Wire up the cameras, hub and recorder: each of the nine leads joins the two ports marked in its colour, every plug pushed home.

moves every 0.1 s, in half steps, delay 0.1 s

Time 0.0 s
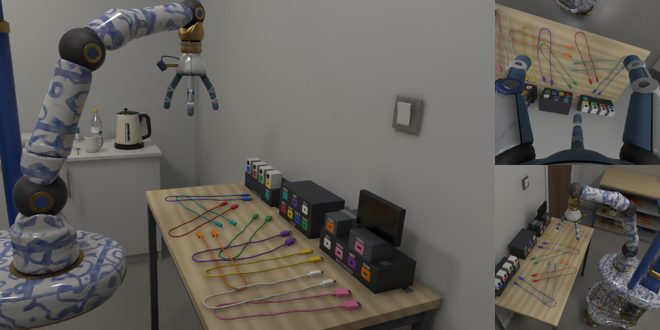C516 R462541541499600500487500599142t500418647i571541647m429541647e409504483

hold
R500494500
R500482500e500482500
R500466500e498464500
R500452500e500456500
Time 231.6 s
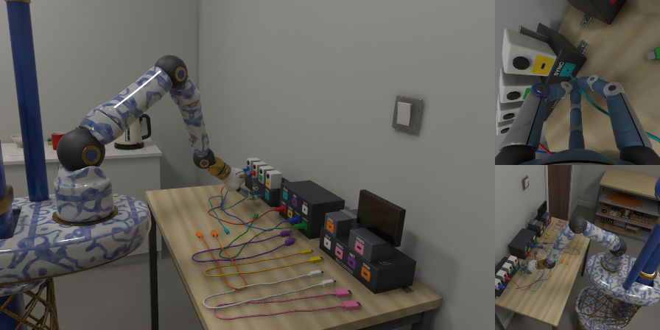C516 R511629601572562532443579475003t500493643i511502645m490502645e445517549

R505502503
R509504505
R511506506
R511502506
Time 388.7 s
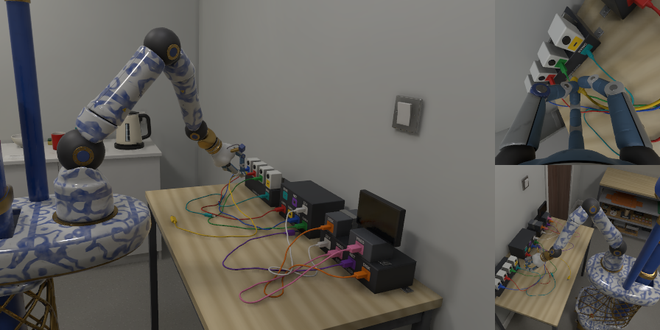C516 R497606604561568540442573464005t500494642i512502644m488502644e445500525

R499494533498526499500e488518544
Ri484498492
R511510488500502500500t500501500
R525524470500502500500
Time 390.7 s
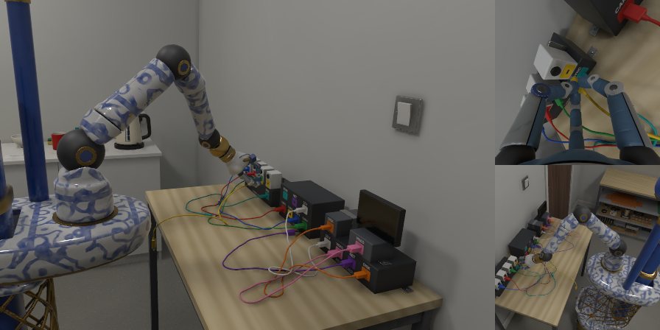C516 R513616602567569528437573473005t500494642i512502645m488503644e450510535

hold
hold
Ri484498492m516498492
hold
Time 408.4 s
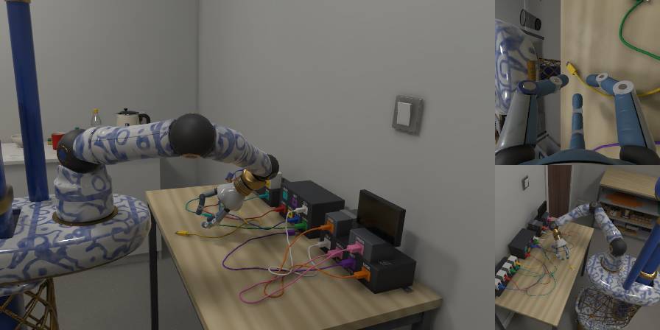C516 R473623533432571518568571482033t500475646i521512646m479512646e473545461

R488506496e495504488
hold
hold
hold
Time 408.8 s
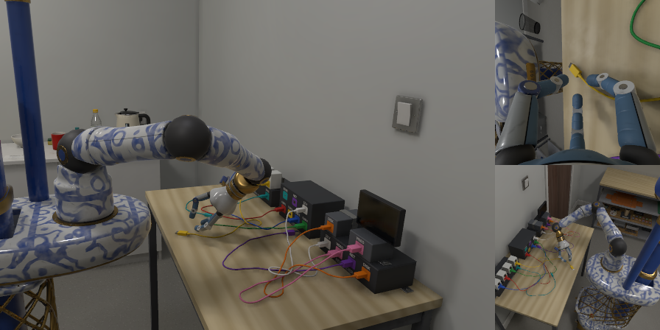C516 R469625532432571520568571480033t500476647i521513646m479512646e471546458

hold
R483506502
R467512507
R454518510
R450524510
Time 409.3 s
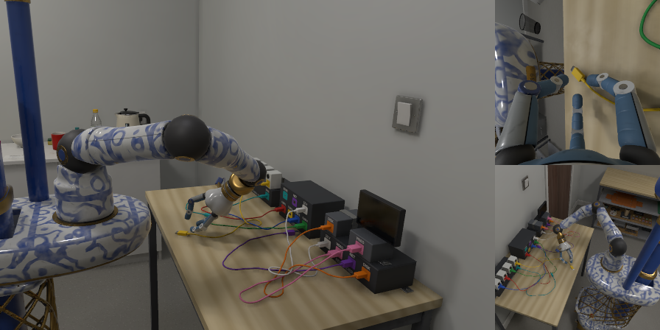C516 R464627533432571520568571480033t500476647i521513646m479512646e471545457

R463528506
R483528502
R495520502e504520497
R500510500e501516494
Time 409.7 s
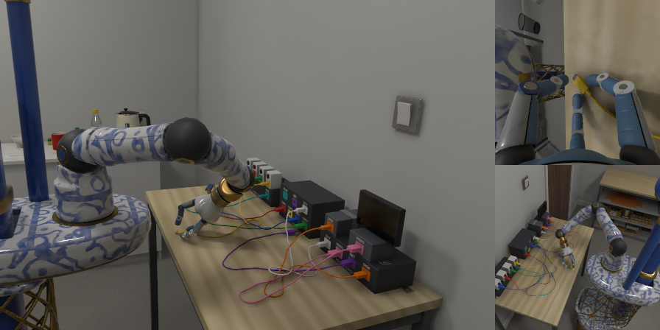C516 R458632535432571520568571480033t500476647i521513646m479512646e471547457

R501504498e499504497
R500504500i501502501
Rm499502501
Ri501503502m499503501
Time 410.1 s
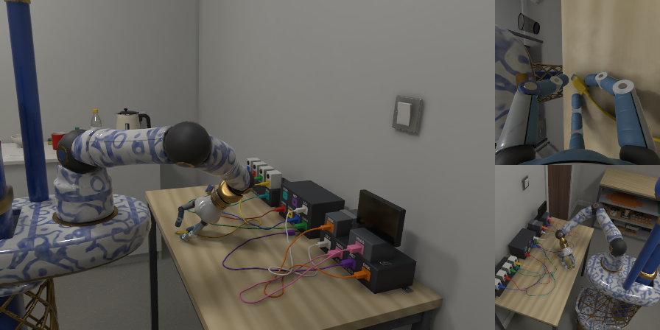C516 R458633535432571520568571480031t500476647i521510646m479510646e472549457

Ri501504502m499504501
hold
R501504498t500503500i499502501m502502501
R501506498t500509500i494499501m507498501
R500506500t500512500i490497501m510497501
R500506500t500511500i489497501m511497501
Rt500504498i495500498m505500498
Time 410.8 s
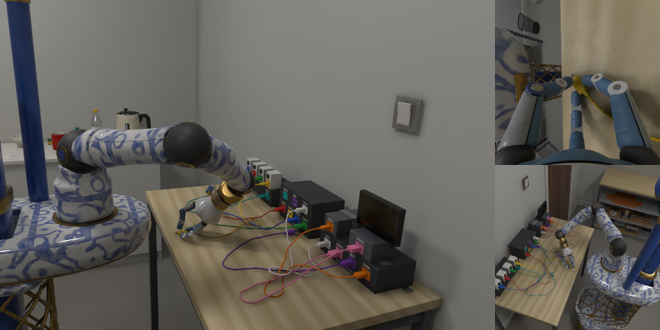C516 R458634534432571520568571480014t500487647i515505647m485505647e472549457

R498504499t500505496i491498494m509498494
R497504501t500508494i485495490m515495490
Rt500509495i484495491m516494491
Rt500506497
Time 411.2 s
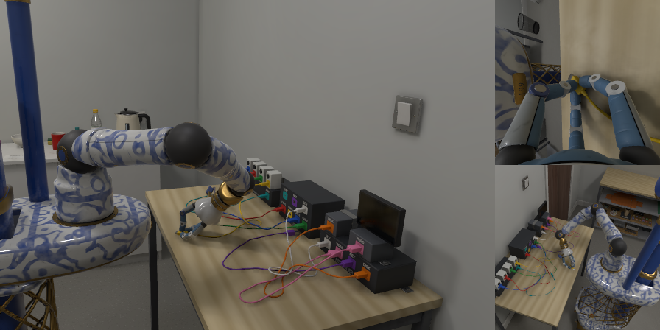C516 R458634534432571520568571480008t500492643i514503645m486504645e472549457

R500496500t500503498i484496492
R500488500m516496492
R500476500t500502499
R500466500
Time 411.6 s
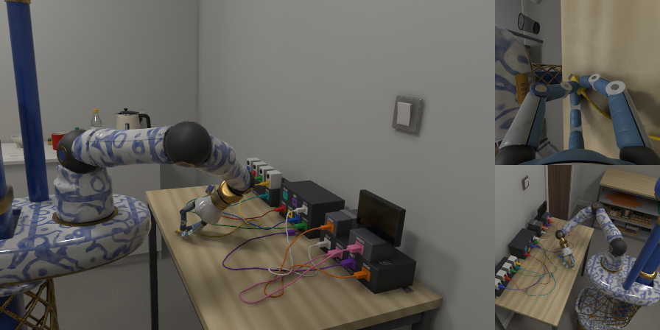C516 R458633535432571520568571480007t500494642i514503645m486503645e472549457

R500464500
R500468500
R500482500
hold
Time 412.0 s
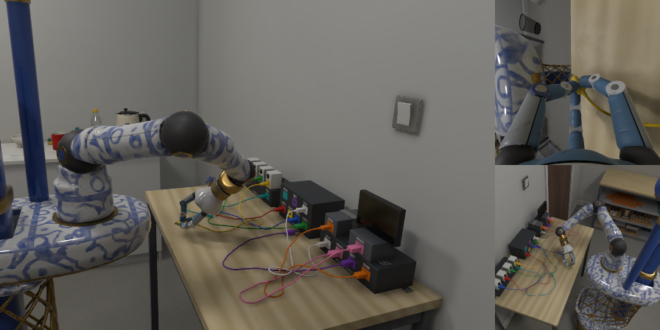C516 R458626534433571520568570480007t500493642i514503645m486503645e470543457

hold
hold
R508490502502510501500m517497492e492502485
R520478506502524501500e483494476
R534472509500542500500i483497492e475486466
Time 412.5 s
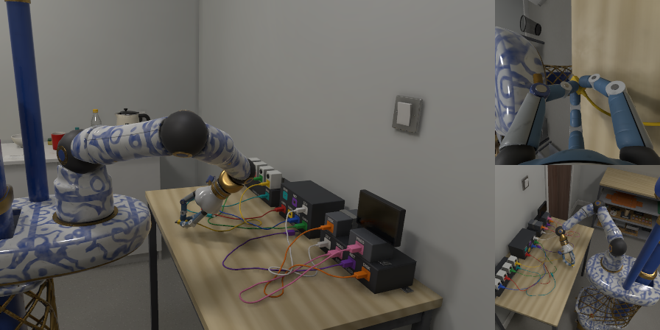C516 R459625535433571522567571479007t500493642i514503645m486503645e469543456

R547472513500558500500e467482460
R557480516502568501500e463484458
R561490518504572502500e461488457
R562496519504576502500e461486462
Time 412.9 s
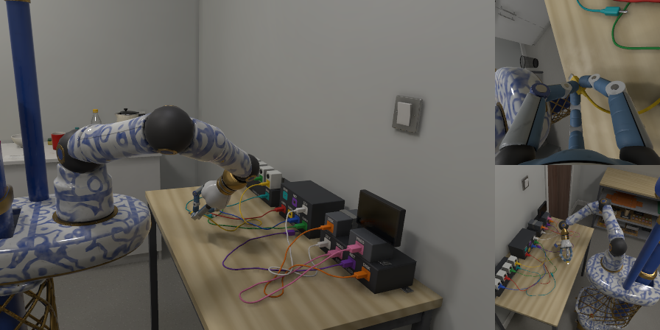C516 R469619538446570547553571454007t500493642i514503645m486504645e463539448

R562500519502578501500e464480470
R561502521503578499500m517497491e469472482
R561502521503578499500e476464494
R561502521503578499500e486454513
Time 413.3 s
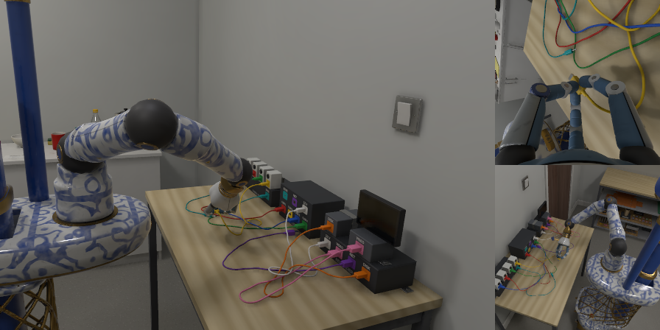C516 R483618543478568570520573435007t500494642i514503645m486504645e456535442

R560500523502578496500e496444534
R560500523502578496500i482497491
R562498523502578496500t500501499
R564498524502578496500
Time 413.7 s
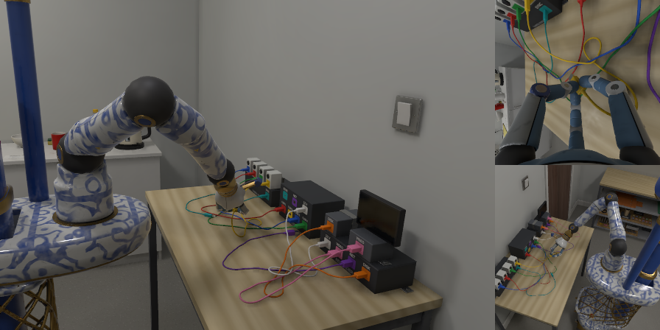C516 R498618549520567572481574436007t500494642i514503645m486504645e455524449

R563498526500578496500
R563506526500576496500
R563514526501570494500
R561524525500556496500i482498491
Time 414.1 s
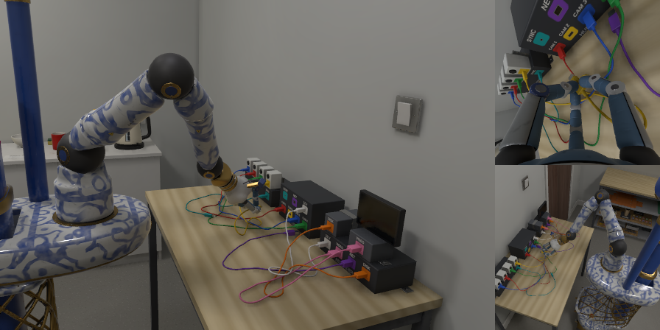C516 R512619554556566550450575458007t500493642i514503645m486504645e462515472

R555532524497540496500t500501500m518498491
R547532522496522498500
R540526519498508499500
R529514513
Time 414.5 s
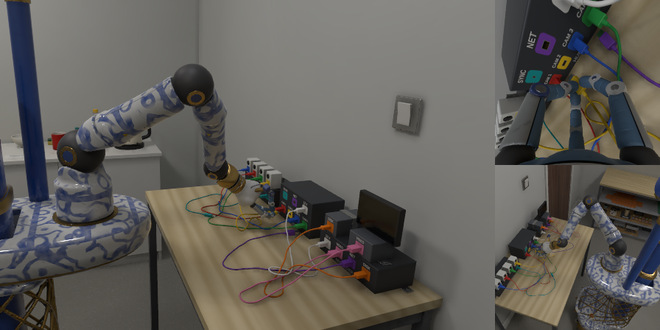C516 R525626558569565531440576474008t500493642i514504645m487504645e471521488

R518508509
R509502505
R504500502
hold
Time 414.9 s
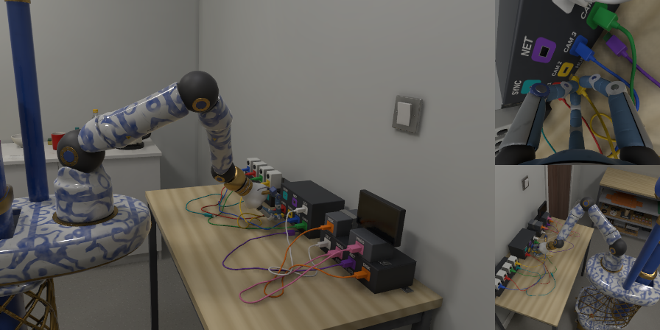C516 R530628560570565530440576474007t500493642i514504645m487504645e473524490

hold
hold
R504500505501502498500
R508502506502502496500
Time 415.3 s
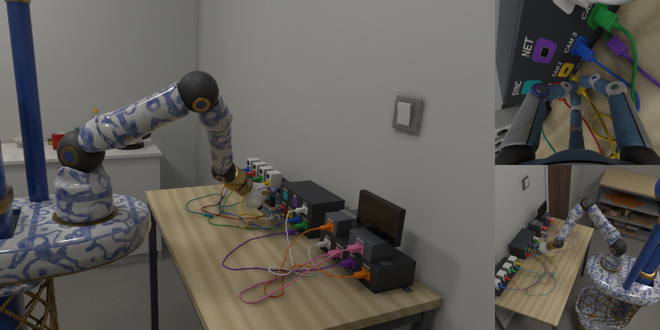C516 R530628560570565530440576475007t500493642i514504645m487504645e473524490

R512502506502502496500
R514500507502502496500
R512500506
R512500504i481498490
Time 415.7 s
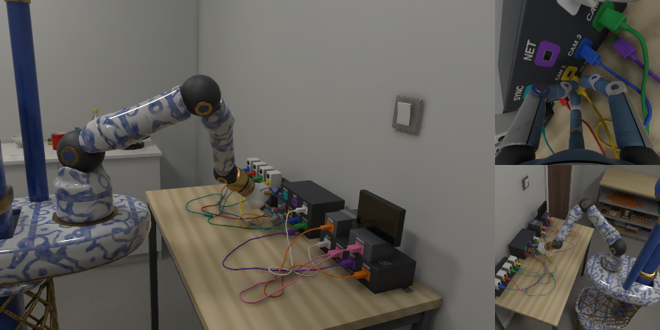C516 R532628562572563530442578477007t500493642i514504645m487504645e474527491

R510500503
R509500505i482498491
R511500506i482497491m518498491
R513500505
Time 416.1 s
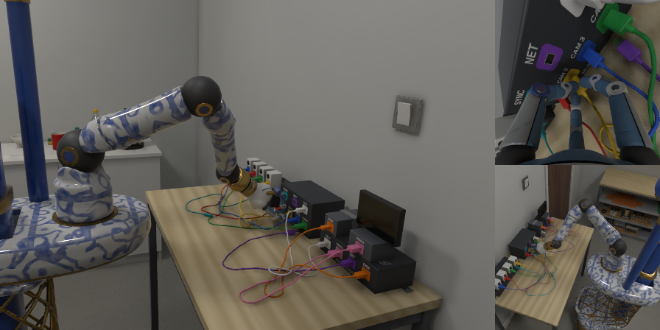C516 R534628563572563530442578477007t500494642i514505645m486504645e474527492

Rt500499501
hold
R505500503
hold
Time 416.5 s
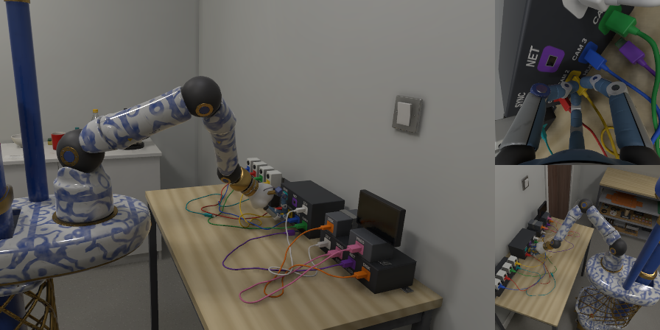C516 R535628563572563530442578477008t500494642i513505645m486505645e474528492

Rt500502499i479493488m522495488
R508500502t500505497i476491485m524493485
R510500503m525493485
R512500504
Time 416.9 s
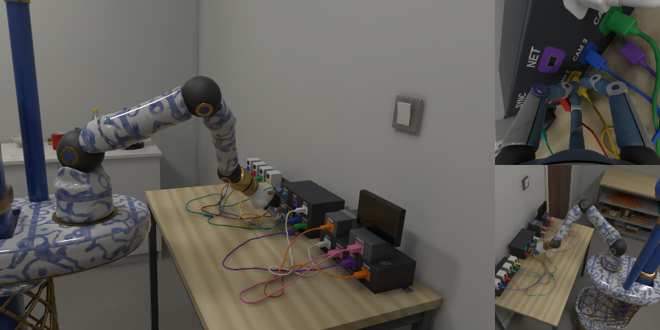C516 R535628563572563530442578477007t500495642i513505644m487505644e474527492

R512500504
hold
R510502503501500498500
Rm524494486
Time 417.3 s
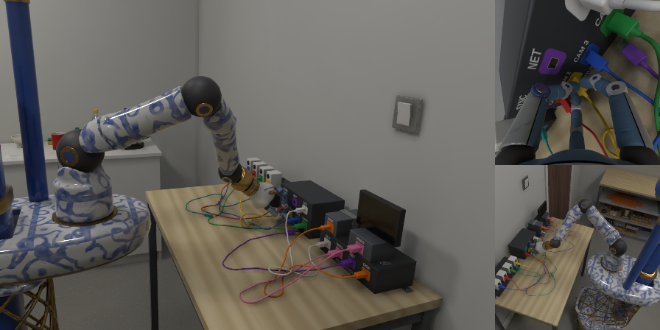C516 R536628563572563530441578477006t500495642i514504644m487505644e474528493

hold
Rt500503499i476493486
R512502504
R512504504i475493485
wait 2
R505500503t500501499i487496494m513496494
R499498502t500500499i499500500m501500500
R497498501t500499500i501500500m499500500
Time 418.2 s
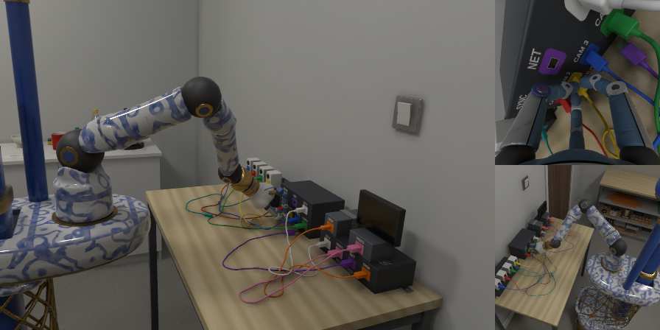C516 R536628563572563530442578477007t500495642i514505644m487505644e475528492

Rt500498500i501501500m499501500
Rt500497501m499501500
R498500499t500497501i501501500m498502500
R495500497t500488502i506505500m493505500
R492498498t500487503i507508501m493506501
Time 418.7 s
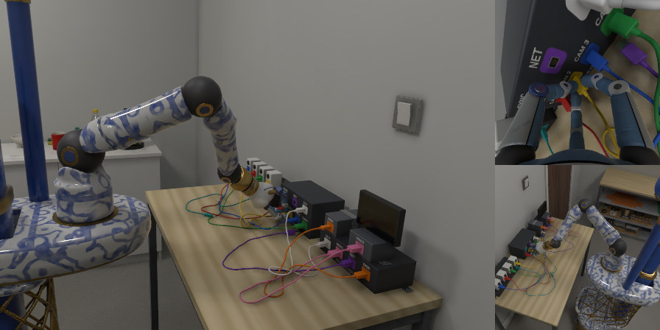C516 R535628563572562530442578477012t500492642i517506645m485506645e474527492

R490492497t500488503i505507501m495505501
R486486493t500493502i501503501m499502501
R479476489t500496502m500501501
R475468487t500500501m501500501
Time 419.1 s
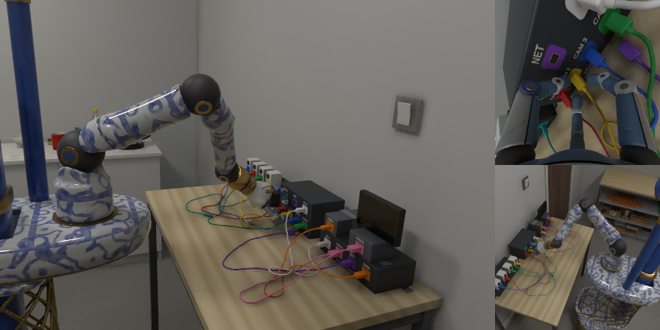C516 R533626562572562530442578477032t500479645i522513646m479512646e473526491

R475476483499496502500t500502501i497498501m503498501
R475488471499490502500t500505500i494497500m504498500
R462492448498478504500t500505500i496498500m505498500
R442494425497468505500t500505500i495497500m505497500
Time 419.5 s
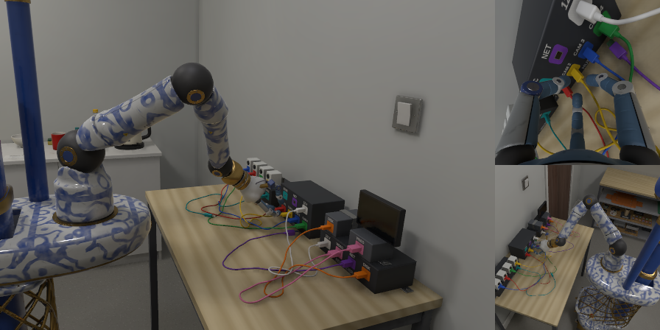C516 R528621558571563532443578475028t500479647i520511647m481511647e469519486

R428498404496462507500t500501500i499500500m501499500
R421502396495456509500t500505498i493496497m507496497
R419506397495454509500t500501500i498499500m502499500
R421508400496456507500t500505498i494496497m507496497
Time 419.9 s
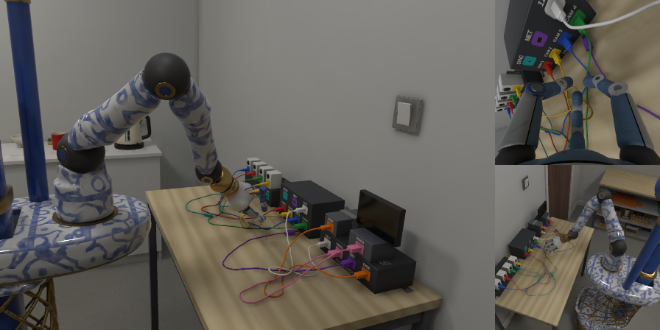C516 R513620539557566548449575457018t500484646i515509646m485509646e457515462

R434512414497462505500t500509496i488493494m512493494
R448516432495470504500t500499501i501500501m499501501
R467516456496480503500t500496502
R481512476499488502500
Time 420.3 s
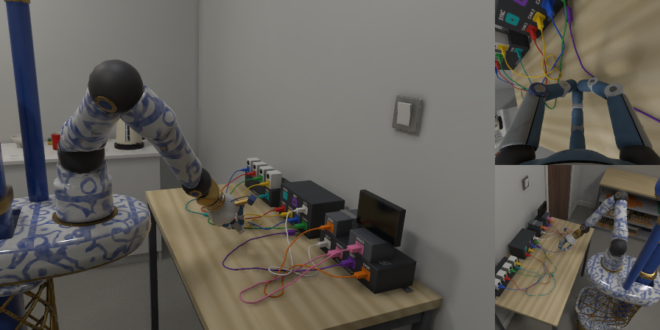C516 R498622521541570559461572442001t500490644i507504643m493504643e440519439

R492506489
hold
hold
R505508494t500503500i498499500m502498500
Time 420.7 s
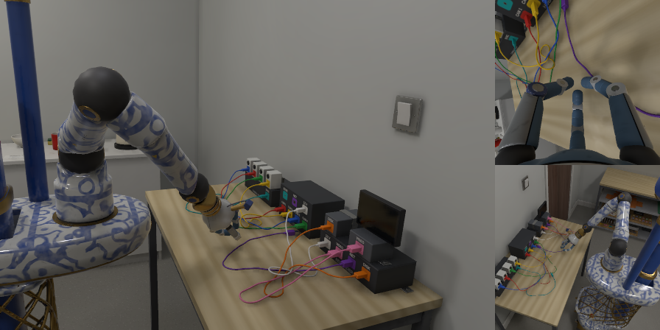C516 R496624518537570561464571440015t500485646i513508646m487508647e437522435

R508518489t500503499i497498499m503498499
R510528485t500504498i494497497m506496497
R510532485t500503500i497498500m503498500
R506530489t500503501i497499501m503498501
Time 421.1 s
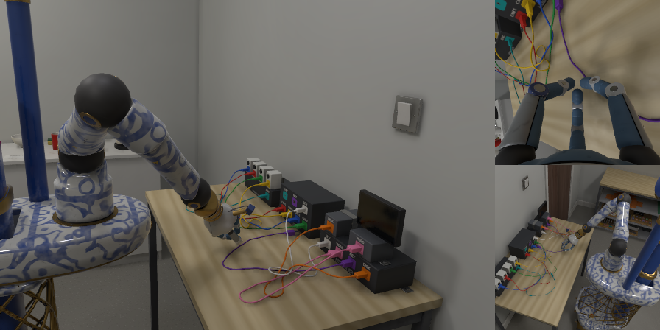C516 R497628516537570561464571440009t500488646i511506646m489506646e438526433

R502528496
R500520500t500504501i497498501m503498501
R500514500t500505500i496498500m505498500
R497508496t500505500i496498500m505498500
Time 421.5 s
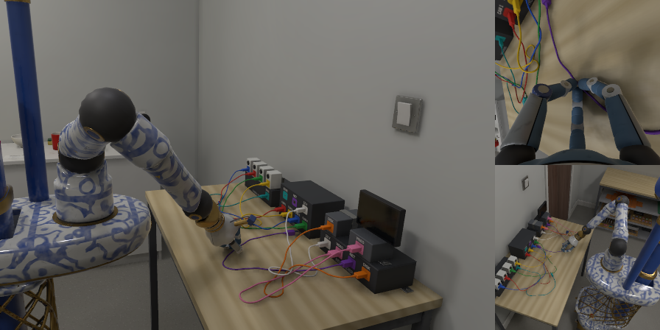C516 R498634514537570561464571440002t500491647i508504646m492504647e440531431

R495506493t500507499i495499500m506499500
R487506482499500502500t500508499i494499500m507499500
R476506467t500510497i493500499
R469504456t500509496i494501498m507501498
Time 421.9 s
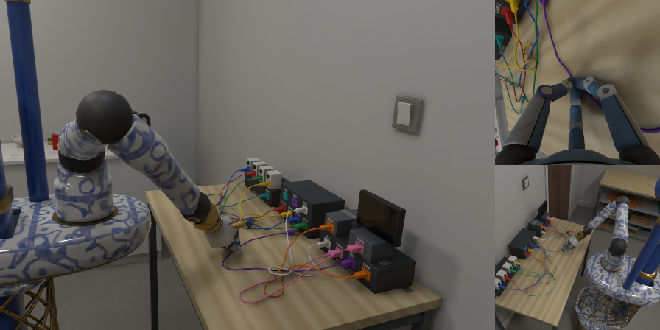C516 R497634512537570561464571440000t500490650i507500647m494499648e438531430

R468504454t500514493i490499495m511498494
R468506454i490498495
R466506453t500514494
R466504453m511498495
